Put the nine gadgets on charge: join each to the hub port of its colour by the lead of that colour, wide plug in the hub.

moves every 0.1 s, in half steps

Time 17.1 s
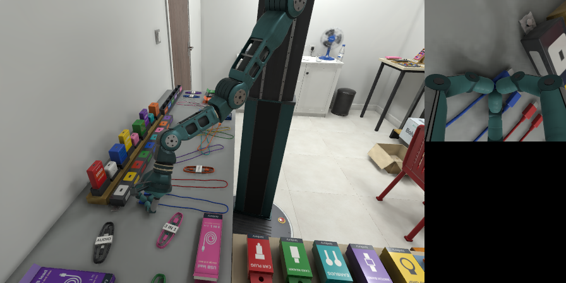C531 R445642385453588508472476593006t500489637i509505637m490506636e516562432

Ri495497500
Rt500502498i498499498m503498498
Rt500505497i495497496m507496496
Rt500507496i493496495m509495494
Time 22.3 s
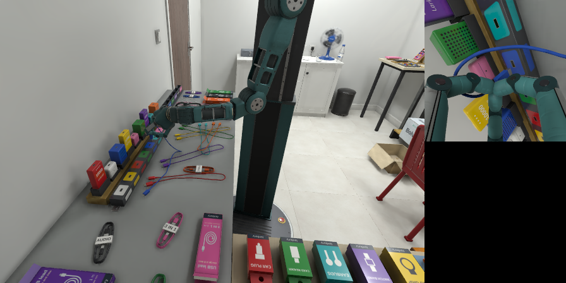C531 R434619463432571516527545415000t500490637i505503635m491505636e541578457

R488522505491494517500t500511492i489493490m513492489
R494510498t500510493i490494492m512493491
R498502498t500509494i491495493m511494492
hold
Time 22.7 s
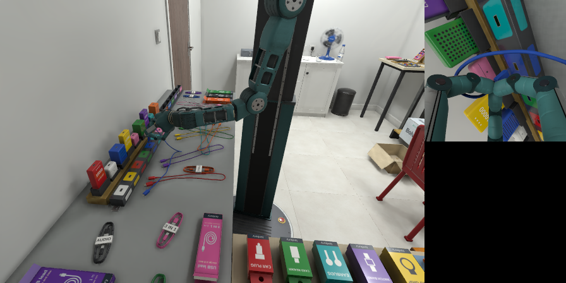C531 R432622464426567512526544414000t500490637i505503635m491505636e542578458

hold
Rm511493491
hold
R500506500504502496500
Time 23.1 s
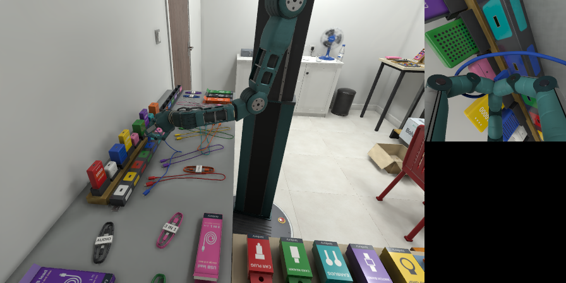C531 R432622464426567512526544414000t500490637i505503635m491505637e542578458

R502512498506502492500
R500512498
R500512498
R498508498
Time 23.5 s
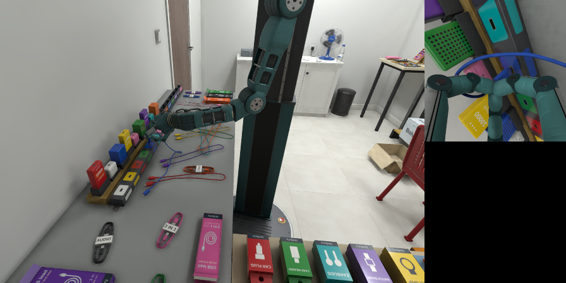C531 R432624464429569514527545415000t500490637i505503635m491505637e540577457

R496506498
R496504498
R498504498
R500506498500500498500
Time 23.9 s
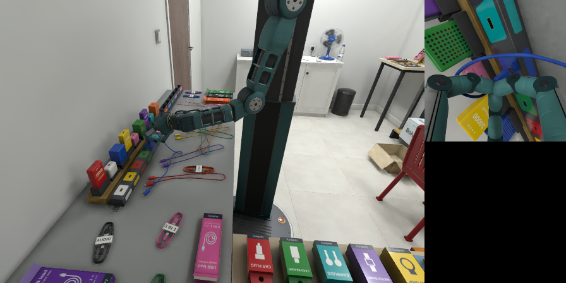C531 R431625463429569514527545415000t500490637i505503635m491505637e539577457

R500508500
R500510500t500510493i490494492
R500512500t500511492i489493490m513492489
Rt500512491i487493489m515491488
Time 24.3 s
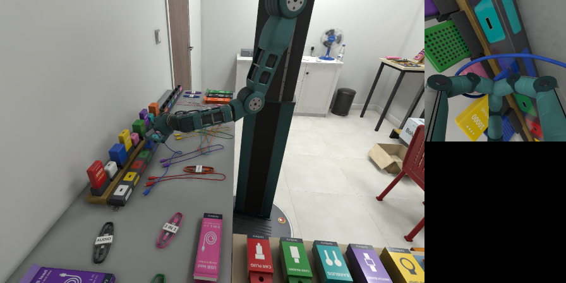C531 R431626463429569514527545415000t500490637i505503635m491505637e538577457

Rt500513491i487492488m515491487
hold
hold
R500514502t500518485i480488479m522487478
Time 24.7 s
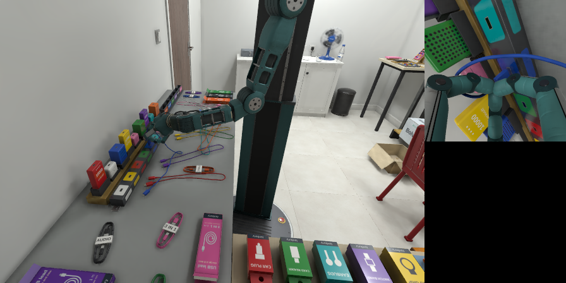C531 R431626463429569514527545415000t500490637i505503635m491505637e538577457

R502518502t500523478i475485469m528484468
R502522502t500524478i474485468m528484467
R502524500
R502526500
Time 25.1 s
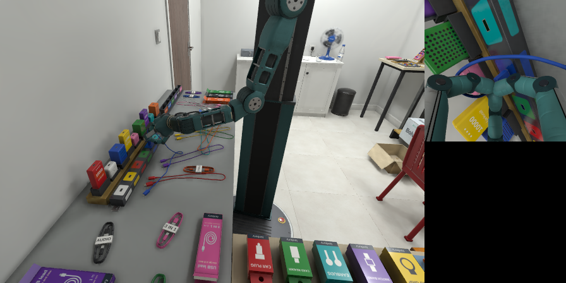C531 R431627463429569514527545415000t500490637i505503635m491505636e538577456

R502524500t500524477m528484466
R504528502
R504532502
hold
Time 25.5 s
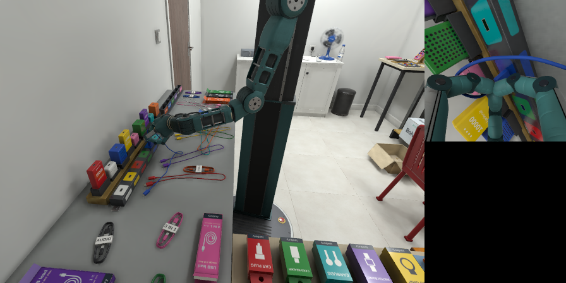C531 R431627463428568514526545415000t500490637i505503635m491505636e537577456

hold
R504522502
R504512502t500524478m528484467
R502506502t500518484i481489478m522487477
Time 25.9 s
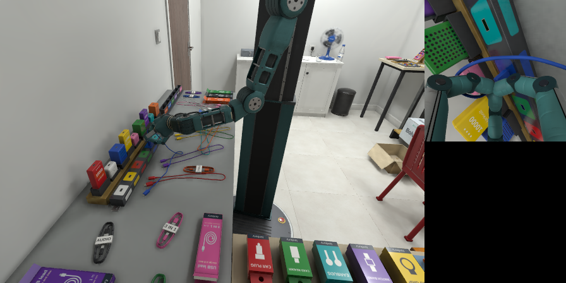C531 R431627463429569514527545415000t500490637i505503635m491505636e538577456

R502502502t500505494i495497493m508495492
Rt500495499i508504500m496502499
R504500502t500493499i510506501m494503500
Rt500493500m494504501
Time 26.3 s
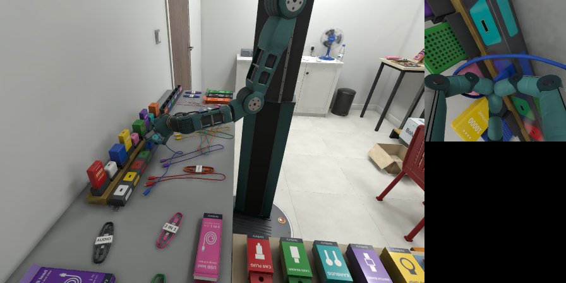C531 R431628463430570514527545415007t500487635i509505634m489506635e538577457

R506494500t500494501i505503502
R510490497m499501501
R514486497t500496501i501501500m499501500
R520480495
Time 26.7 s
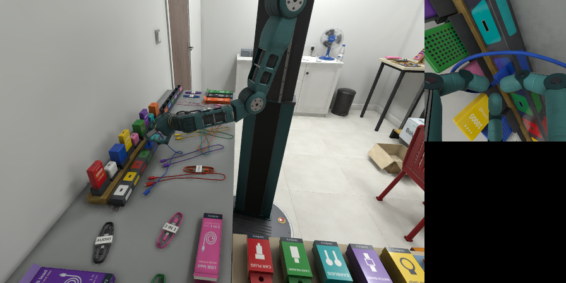C531 R433626463429569514527545415018t500481636i514508636m485508637e540578457

R528474494t500497501i502501501
R536464494t500500501i501501500
R540464494t500502500
R526474495
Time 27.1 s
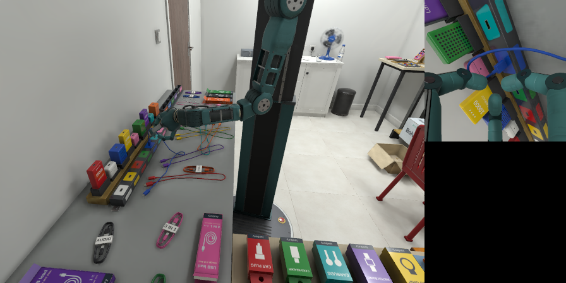C531 R440619462429569514527545415020t500480637i515509636m485509636e548579459

R510490497
hold
hold
hold
